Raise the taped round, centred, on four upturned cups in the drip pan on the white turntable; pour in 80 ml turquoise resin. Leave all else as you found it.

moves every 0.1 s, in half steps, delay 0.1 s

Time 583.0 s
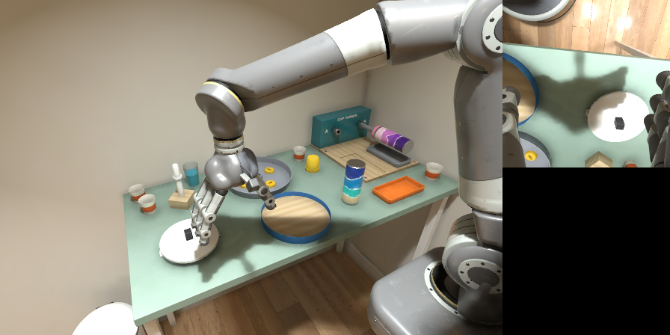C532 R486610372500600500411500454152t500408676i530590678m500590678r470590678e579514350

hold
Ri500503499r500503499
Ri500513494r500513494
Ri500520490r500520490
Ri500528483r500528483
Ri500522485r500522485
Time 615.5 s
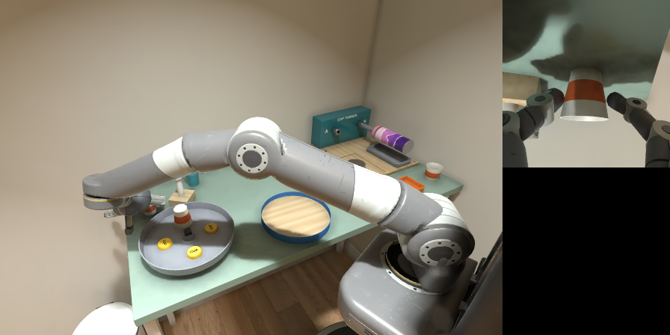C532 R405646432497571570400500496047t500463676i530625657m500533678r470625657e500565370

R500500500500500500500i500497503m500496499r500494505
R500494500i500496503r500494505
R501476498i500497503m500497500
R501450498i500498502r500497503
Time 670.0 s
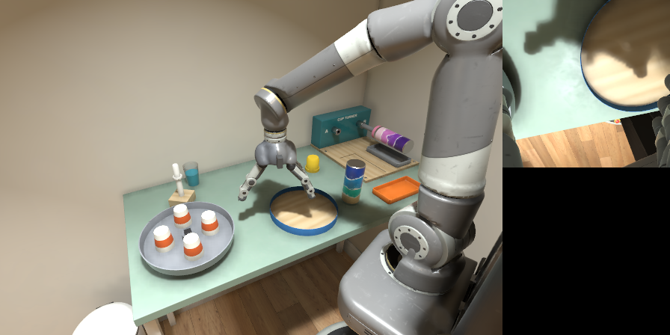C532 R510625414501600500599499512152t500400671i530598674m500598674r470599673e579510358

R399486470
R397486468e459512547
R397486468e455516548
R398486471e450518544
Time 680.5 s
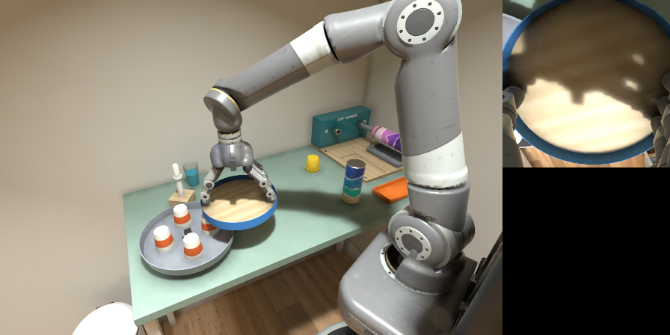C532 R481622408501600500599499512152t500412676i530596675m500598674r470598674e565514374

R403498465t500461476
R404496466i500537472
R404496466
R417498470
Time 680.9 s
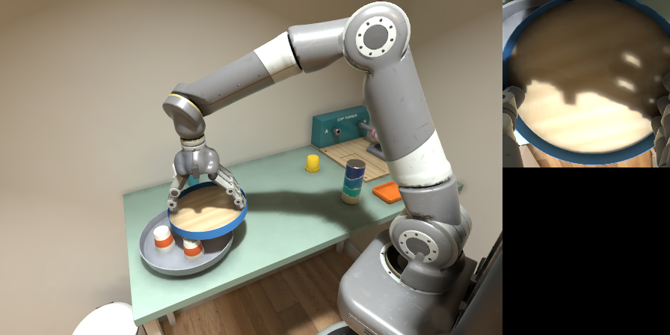C532 R459622400501600500599499512152t500412676i530596675m500598674r470598674e550521380

R436498479t500461475
R465496488i500539471e475518510
R488498495
R500498500
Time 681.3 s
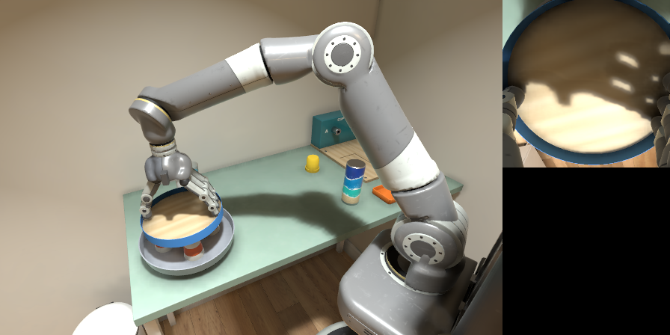C532 R445621395501600500599499512152t500413676i530597675m500598674r470598674e539527383

Ri500540467
Ri500538469
Ri500536471
Ri500534473
Ri500532475
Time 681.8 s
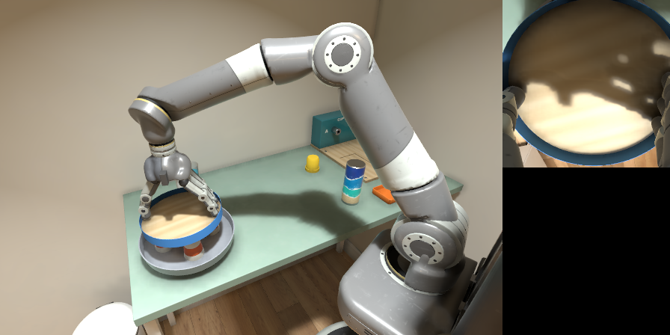C532 R445621394500600500599500512152t500413676i530596677m500598674r470598674e540527383

Ri500529477
Ri500526479
Ri500523481
R500506500i500525479
R500516503r500525485
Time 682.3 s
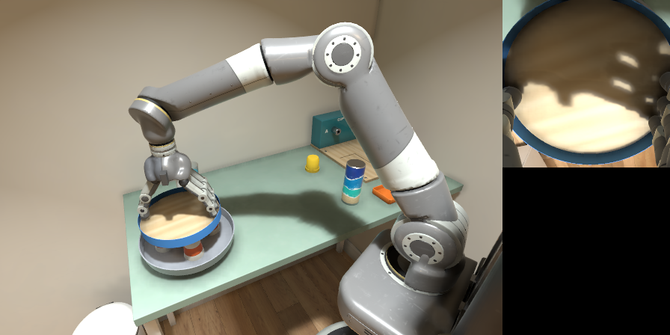C532 R445621395500600500599500512152t500409675i530593675m500598674r470595675e540527383

R502520501i500526483r500526484
R500518500t500465478i500525485r500527484
R500508500499500502500i500525486
Rt500466479i500526487r500529483
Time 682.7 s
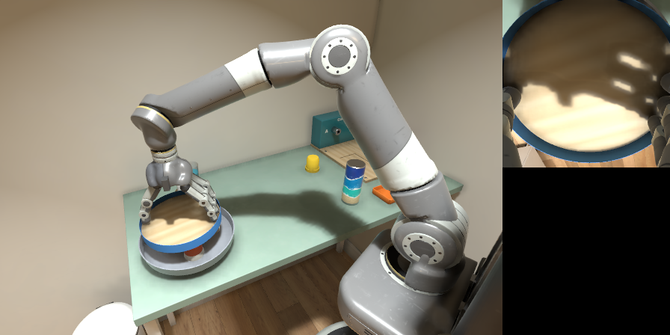C532 R445626395500600500599500513152t500408675i530592672m500598674r470594676e539528384

Rt500467479i500527487r500530482
Rt500468479r500531481
Ri500527487r500531480
Rt500467479i500527487r500531479
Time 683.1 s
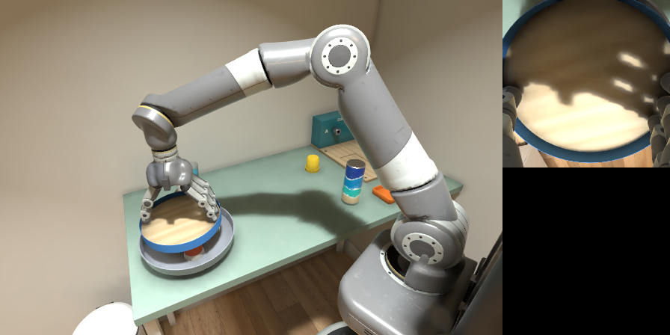C532 R445626395500600499599500512152t500410676i530594673m500598674r470595676e539528384

Rt500466479i500528486r500530479
Rt500488494i500502499m500494503r500505496
Rt500501499i500497502m500487504r500491501
R500498500t500504500i500492502m500487504r500490503
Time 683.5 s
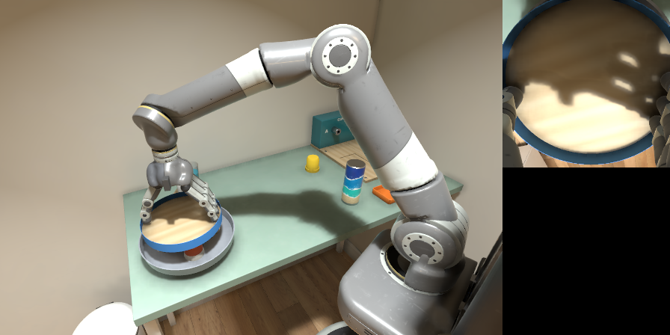C532 R445626395500600500599500512152t500410675i530593676m500595675r470595675e539528384

R500496500t500506501i500491502r500493503
R500496500t500502502i500495502m500499501r500495502
R500496500t500512505i500493503m500494502r500490503
R500492500t500502500i500497500m500497499r500496500
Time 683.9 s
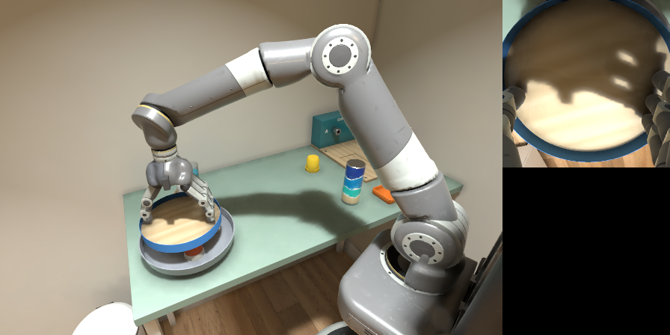C532 R445625395500600500599500512149t500413676i530586678m500586678r470586678e539528384

R500478500t500507502i500495501m500496501r500497501
R500466500t500514503i500491502m500493502r500494502
R500460500t500499500i500499500m500499500r500499500
R501464498t500504500i500498500m500496500r500496500
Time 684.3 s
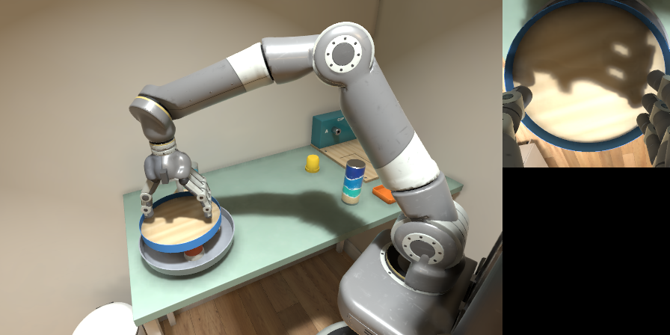C532 R445620395500600500599500512131t500424679i530578680m500579680r470579680e540527383

R500478500t500491496i500505498m500505498r500504498
R500492500t500493497
Ri500504499
hold
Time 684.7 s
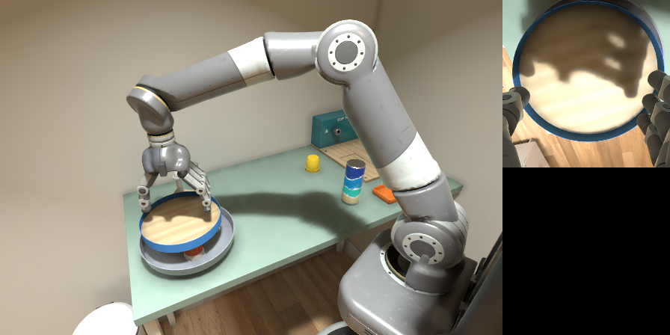C532 R445616395500600500599500512141t500417677i530581678m500581679r470581678e541526382

Rr500502500
Rt500498500i500509498m500502500r500509498
Rt500495500i500523492m500504500r500521493
Rt500493500i500528488m500506500r500532486
Rt500494500i500527486m500506500r500531483
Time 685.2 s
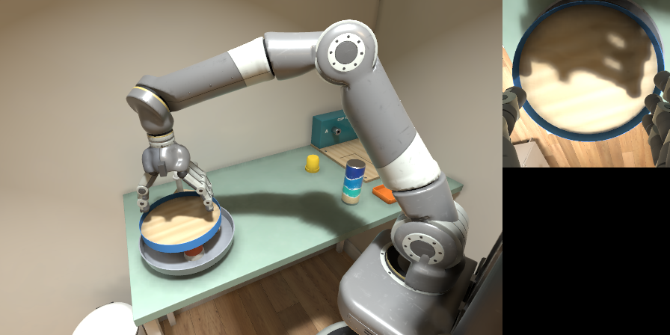C532 R445616395500600500599500512147t500414676i530592676m500585678r470591676e541526382

Rt500496500i500518488r500522485
Ri500512491
Ri500508493
Rr500502498
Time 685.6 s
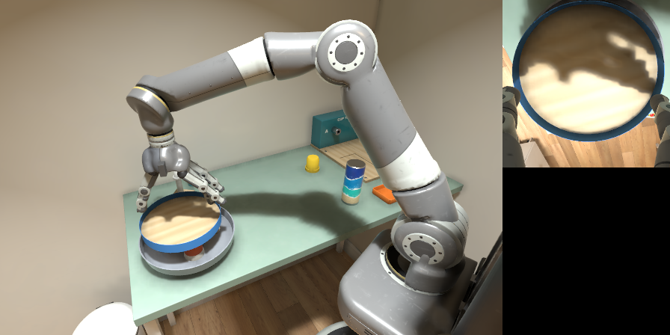C532 R445616395500600500599500512152t500407676i530619661m500591678r470622659e541526382

R502496501t500506500m500495500
R500478506503498500500t500512500m500488500
R498460520504496501500t500512500m500489500
R492458554509490502500t500510499i500501500m500489499
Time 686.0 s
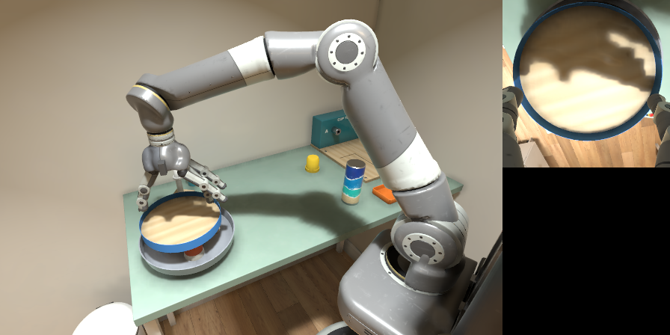C532 R445614395500600501599500513148t500413676i530624657m500585679r470624657e541526382

R490468590514482502500t500508500m500489500
R487480611517478502500t500507500m500489500
R488486617517478505500t500506500m500488500
R489488618519478506500t500507500m500489500e499514534
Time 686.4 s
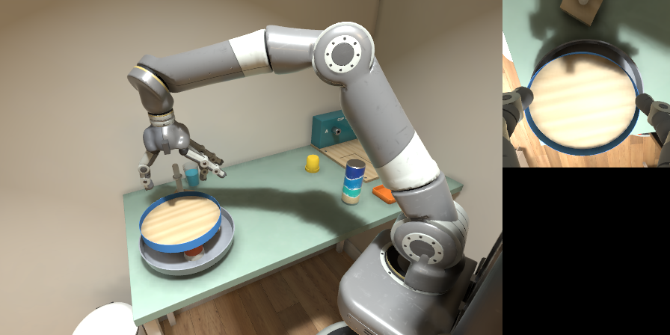C532 R443606413498600510597500525123t500424676i530625656m500570678r470624657e540527384

R488488620520478507500t500507500m500489500
R488488620519478509500t500508500m500495500
R489488618518476510500t500508500m500495500
R489488618518476510500t500509500m500496500
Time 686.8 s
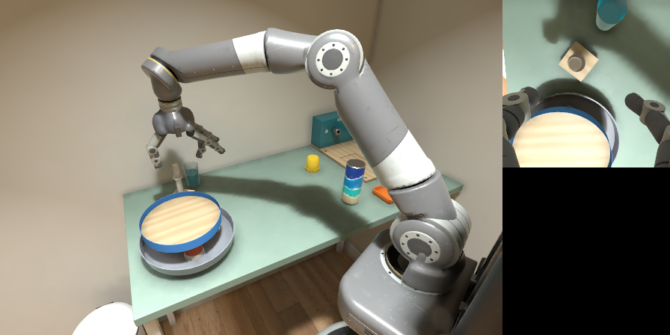C532 R440604439490597522591500541103t500432676i530625657m500558678r470624657e539531391

R489494618519478512500t500509500m500496500
R489518610516480512500t500498500m500498500
R492548594515482510500t500506500i500498502m500485499r500498502
R492580557509490508500t500501499i500499500m500499500r500501500e508522539
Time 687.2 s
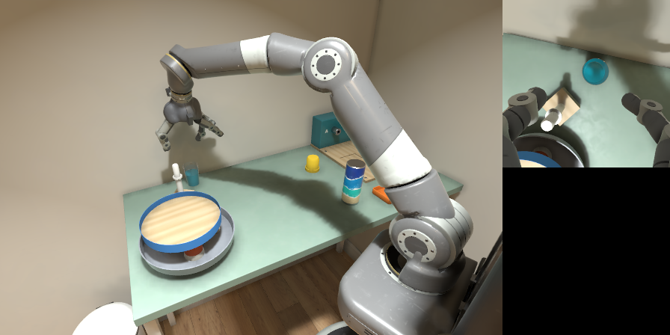C532 R437604465479593531582500557092t500439677i530625657m500554678r470624657e540536400

R496596520t500505499
R499584502t500504499i500501499
R500558497502500501500t500503500i500503497
R500528497i500503497
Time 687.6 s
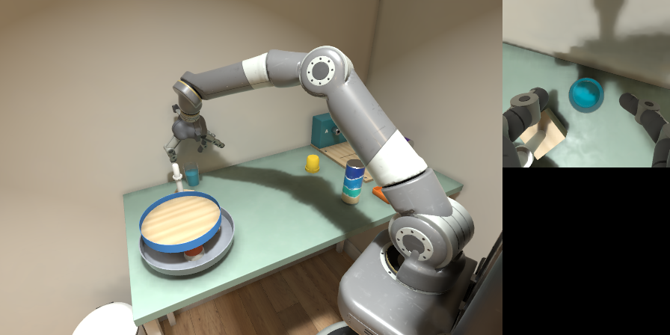C532 R436622473475591533580500560086t500443676i530620661m500552678r470625656e540540406

Ri500505496
Ri500503497
hold
R500494500i500505496
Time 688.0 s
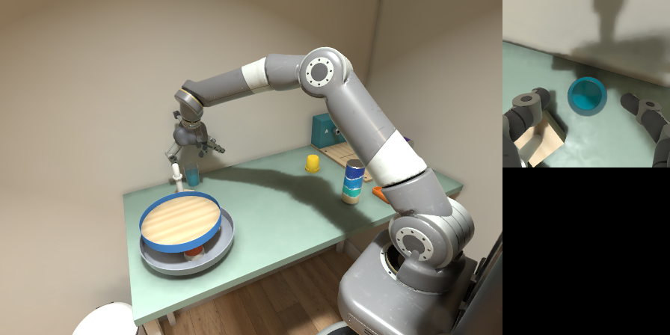C532 R436625473474591534580500560085t500444676i530621661m500553678r470625656e540540406

R500476500i500503497
R501450498
R499420492498500499500i500505496
R496408475497502495500i500503497
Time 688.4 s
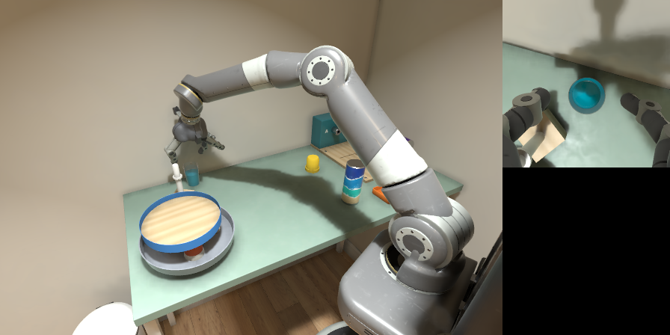C532 R436620473474591534580500560085t500444676i530619662m500553678r470625656e541539405

R489428440494504489500
R481458406489508485500i500505496e467502468
R477486387486510482500i500505496
R478506382486510480500
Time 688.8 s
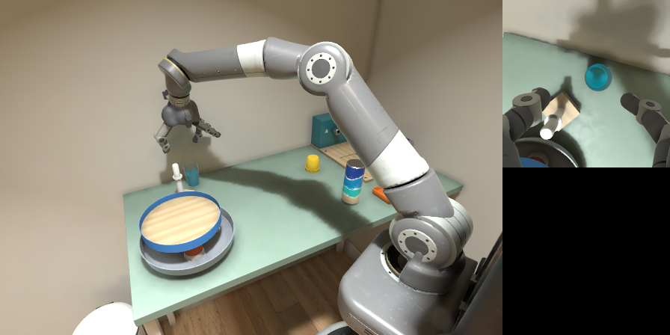C532 R434604460481594530581498558085t500444676i530619662m500553678r470625656e537537399

R478512380484510478500i500503497
R477512378483510480500
R478514380483512480500
R480514381483512480500i500501499
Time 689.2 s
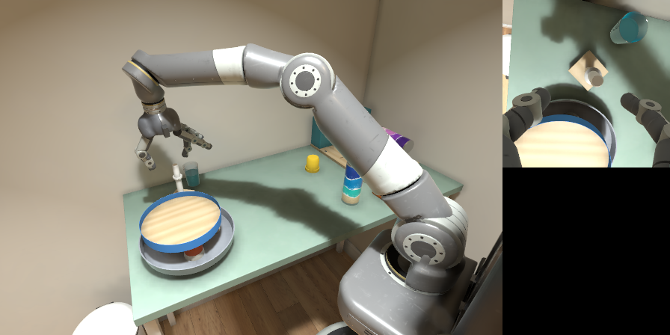C532 R430606434497598520585492552085t500444676i530624658m500553678r470625656e526541391

R480522387483510483500
R483530405486510485500
R491540441491506489500
R496544478495502496500e492514506
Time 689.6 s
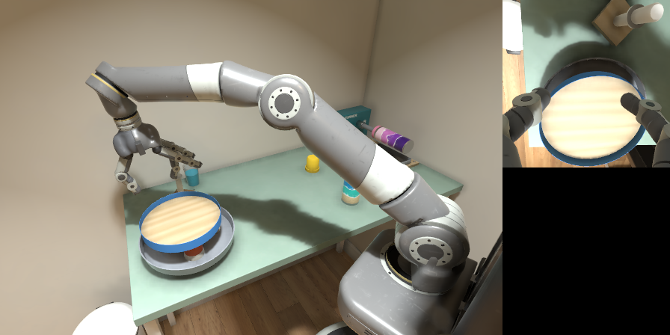C532 R426610410510599508588487546085t500444676i530624657m500553678r470625656e515548383

R501528496e502504513
hold
hold
hold
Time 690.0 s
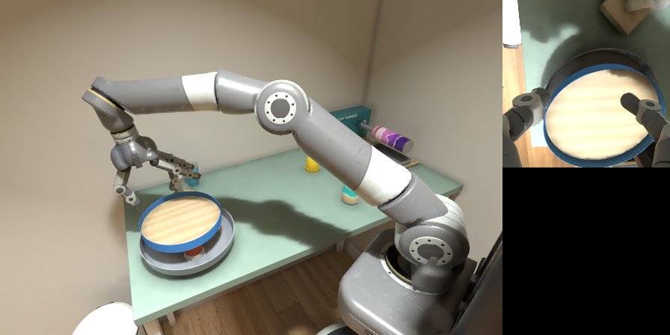C532 R425616407512599506588486545085t500444676i530624657m500553678r470625656e514550384

R500500503
hold
R500500503
hold
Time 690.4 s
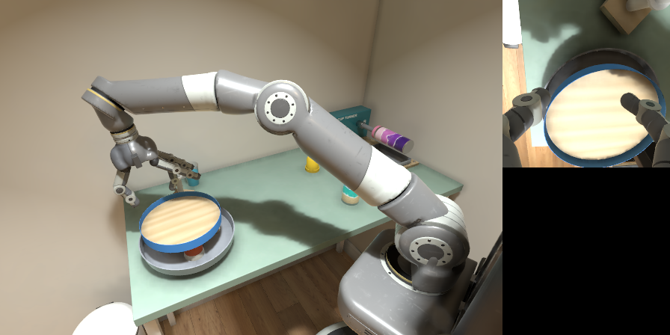C532 R425616407512599506588486545085t500444676i530624657m500553678r470625657e514550384

hold
hold
R499510486
R498522475
R498532475
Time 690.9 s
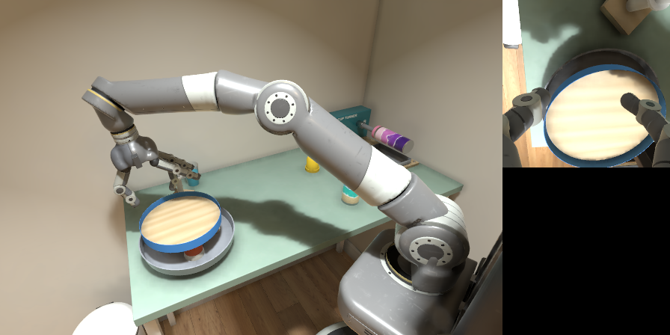C532 R425617406512599506588486545085t500444676i530624657m500553678r470625656e514550384

R500536484
R505532494
R510526498
R513514501
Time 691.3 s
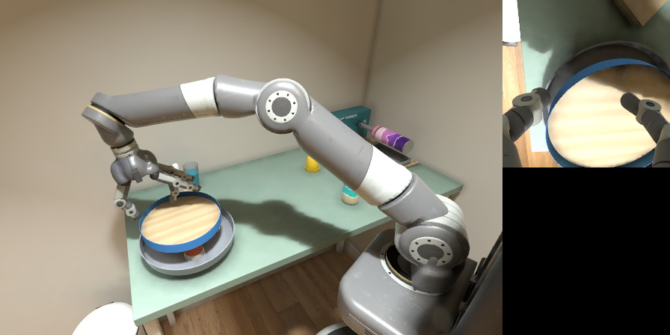C532 R425624402513599506588486545085t500444676i530624657m500553678r470625657e514549384

R516504500
R515498498
R514498499
R510500501
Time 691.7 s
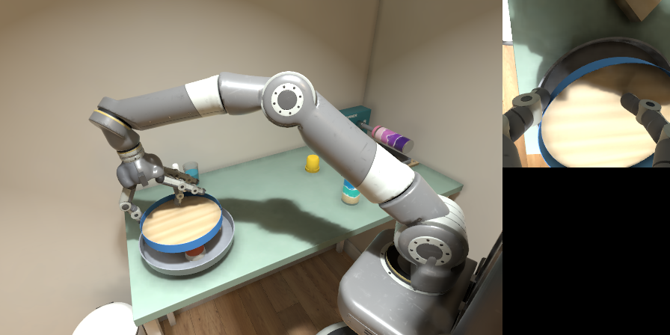C532 R428626402512599506588486545085t500444676i530624657m500553678r470625657e517546385

hold
hold
hold
hold
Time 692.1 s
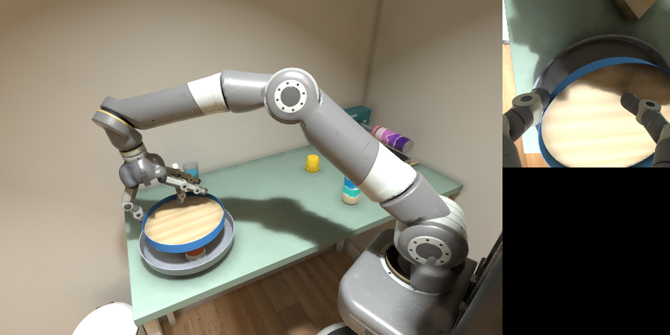C532 R430626402512599506588486545086t500444676i530624657m500553678r470625656e518545385

hold
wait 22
R490480499
R483456501
R488432514502498501500
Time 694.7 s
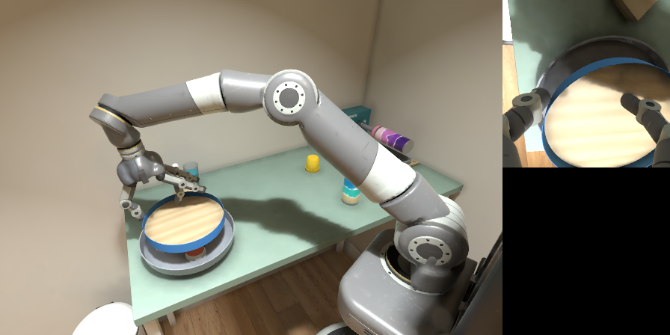C532 R428623402512599506588486545086t500444676i530624657m500553678r470625657e518546384

R499420531505496504500
R509438569509494508500
R516468602512490513500e539474534
R518484622515490516500
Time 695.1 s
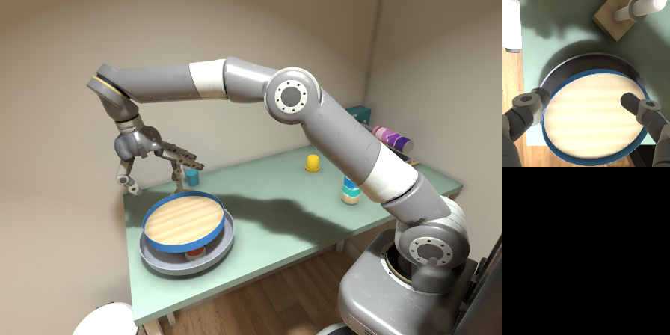C532 R428609413507599512587488548086t500444676i530624657m500553678r470625657e519544383

R521486622514490518500
R519488618515490519500
R519490621515490519500
R519488621514490518500
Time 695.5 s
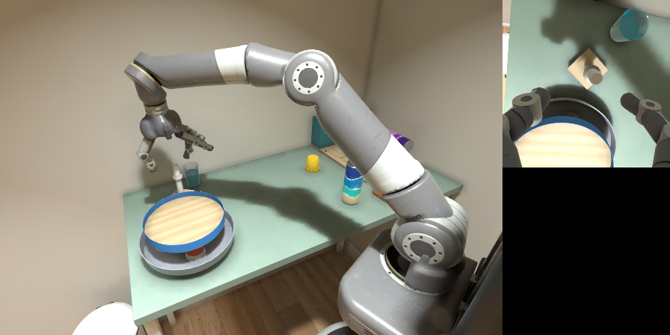C532 R432606440493597523584494554086t500444676i530624657m500553678r470625657e529539392

R518492619514492518500
R519506618515492519500e542498543
R518526609514492518500e541504544
R512564572508494512500e525508535
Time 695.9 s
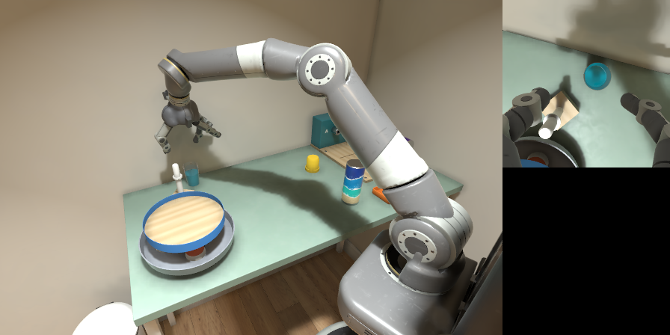C532 R436606467479593531581498559086t500444676i530624657m500553678r470625657e538538400

R502592531505498507500e510512525
R499588507
R500562500
R501530498
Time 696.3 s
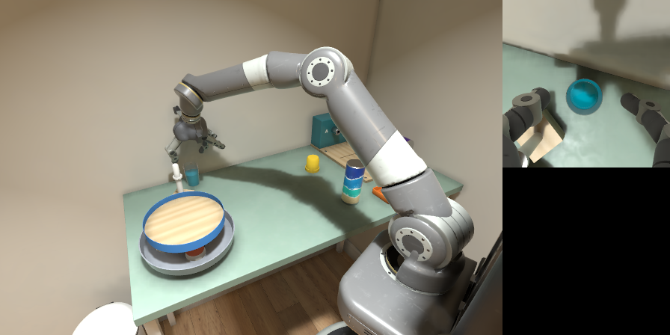C532 R437623474475591533580500561086t500444676i530625657m500553678r470625657e541540406

R500510497
hold
hold
R500522500
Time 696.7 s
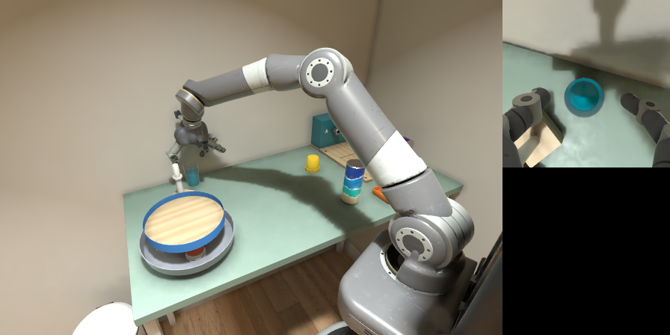C532 R437625474475591534580500561086t500444676i530625657m500553678r470625657e540541407

R500544500
R499558502
R500558500
R502554501
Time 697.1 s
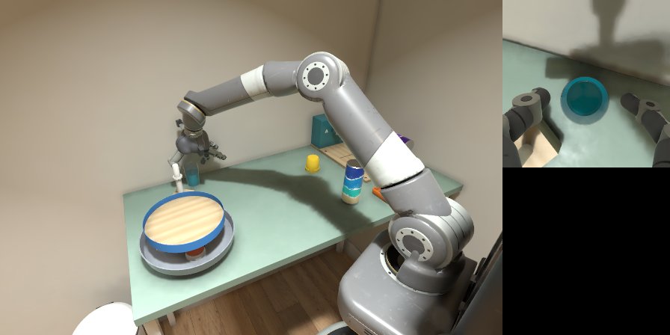C532 R437635474475591534580500561086t500444676i530625657m500553678r470625657e539543408

R502546501
R500526500
hold
hold
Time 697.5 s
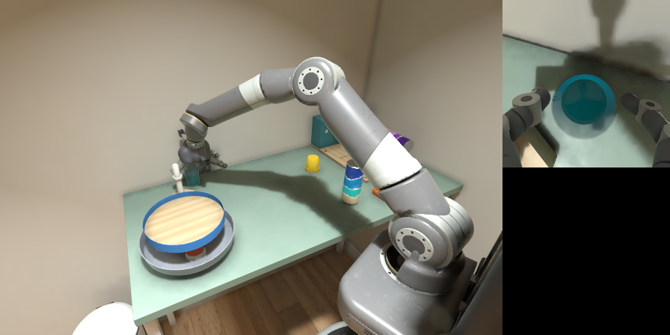C532 R437643474475591534580500561086t500444676i530625657m500553678r470625657e537546410

hold
Rt500504500m500496500
Rt500512500m500488500
R500500500m500488500
Rt500512500m500488500
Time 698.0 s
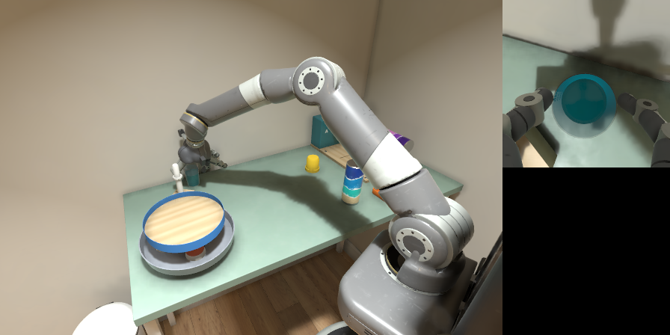C532 R437643474475591534580500561073t500450676i530625657m500546678r470625657e537546409

Rt500512500m500488500
Rt500508500m500499500
Rt500504499i500498502m500494499r500498502
Rt500505499i500493506m500491498r500494505
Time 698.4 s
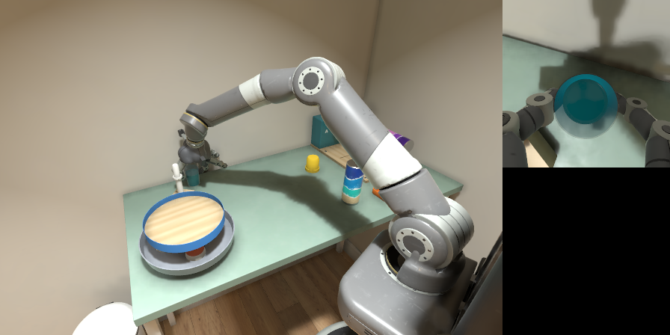C532 R437643474475591534580500561052t500461676i530625657m500537678r470625657e537546410

Rr500492507
Rt500505499i500492506r500492506
R500496500i500492506r500492506
R500474500i500492506r500492506
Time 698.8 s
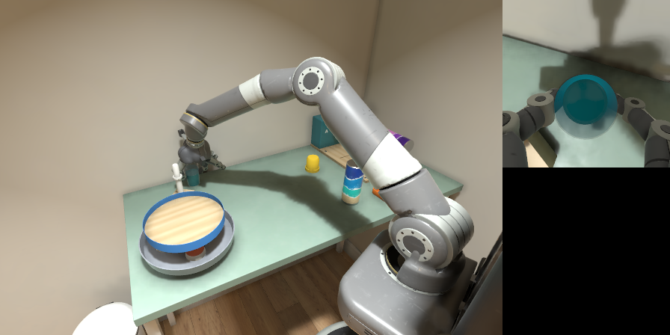C532 R437643474475591534580500561048t500462676i530616664m500533678r470616664e537546410

R500448500t500505499i500492505r500492505e514486496
R501416498i500492505r500493505
R503398497i500493504r500495503
R508390488498502499500i500493504r500495503
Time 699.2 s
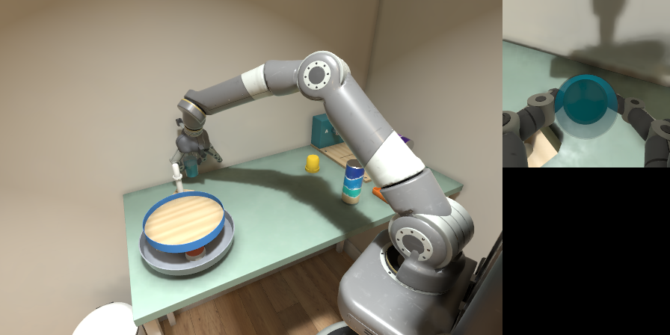C532 R437630474474591534580500560047t500462676i530607670m500533678r470608670e539543408

R517398472494506498500r500498501
R533424447491514495500i500496502m500493499r500497501
R546452423488520492500e526458459
R554474409485524490500r500497501e529458458
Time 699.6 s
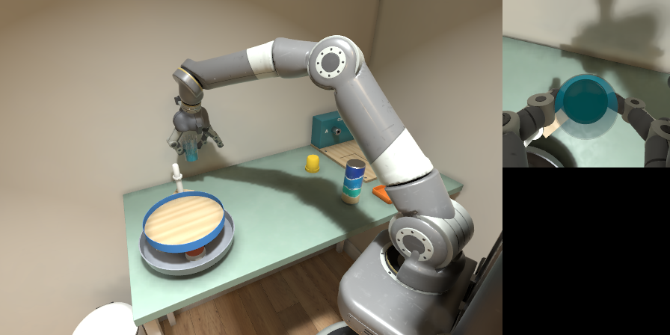C532 R442610465479593531584501554047t500462676i530601673m500533678r470603672e544534401

R556486406485524490500r500497501e527460457
R550490403484526491500
R544490398481526491500
R530488393481526491500
